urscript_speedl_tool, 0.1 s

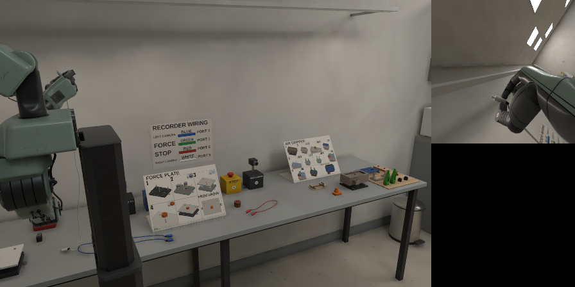R -603 66 1256, -22 -34 91, 90 -43 6, 1, tips 22 40 129, 25 66 131, 8 54 76, -14 52 68. Base. Camera 1707, -1 28 96, 100 3 0

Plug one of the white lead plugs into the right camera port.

speedl(in_tool([0.081, 0.049, 0.014, -0.05, 0.19, 0.10]), a=5)
rq_move(255)
set_thumb([0.000, 0.000, 0.000])
set_index([0.000, 0.000, 0.000])
set_middle([0.000, 0.000, 0.000])
set_ring([0.000, 0.000, 0.000])
set_base([0.000, 0.000, 0.00])
